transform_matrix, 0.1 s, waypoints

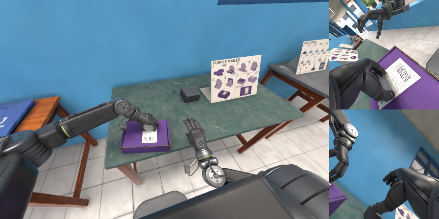R 368 -198 943, 90 -2 -45, 45 3 89, 62, tips 12 2 105, 18 77 105, 3 77 105, -11 77 102, -23 77 91. L 455 -30 871, 1 -1 -100, 21 98 -1, 46, tips 13 -11 104, 17 -67 105, 2 -73 106, -11 -68 102, -23 -70 92. Base. Camera 129 -24 1374, 65 -18 -74, -27 -96 0
right matrix: 0.000 0.445 0.895 0.368 0.999 0.034 -0.017 -0.198 -0.038 0.895 -0.445 0.943; gripper: 0.062; thumb: 0.012 0.002 0.105; index: 0.018 0.077 0.105; middle: 0.003 0.077 0.105; ring: -0.011 0.077 0.102; little: -0.023 0.077 0.091
left matrix: -0.978 0.208 0.006 0.455 0.208 0.978 -0.009 -0.030 -0.008 -0.007 -1.000 0.871; gripper: 0.046; thumb: 0.013 -0.011 0.104; index: 0.017 -0.067 0.105; middle: 0.002 -0.073 0.106; ring: -0.011 -0.068 0.102; little: -0.023 -0.070 0.092
base: 0.000 0.000 0.000

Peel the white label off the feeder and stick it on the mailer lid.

right matrix: 0.008 0.441 0.897 0.368 0.999 0.032 -0.024 -0.199 -0.039 0.897 -0.441 0.943; gripper: 0.066; thumb: 0.013 0.000 0.105; index: 0.018 0.078 0.105; middle: 0.003 0.078 0.105; ring: -0.011 0.079 0.102; little: -0.023 0.080 0.090
left matrix: -0.978 0.208 -0.003 0.415 0.208 0.978 -0.008 -0.019 0.002 -0.008 -1.000 0.868; gripper: 0.044; index: 0.018 -0.067 0.105; middle: 0.004 -0.068 0.106; little: -0.023 -0.069 0.092
base: 0.000 0.001 -0.001
